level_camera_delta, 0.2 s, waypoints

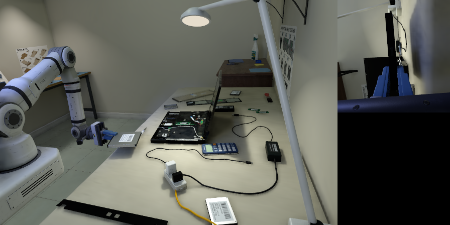R -299 455 960, 91 1 -41, -1 100 -1, 12. Base. Camera 505, -3 35 94, 100 9 0

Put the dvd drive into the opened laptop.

R534474518498489502495
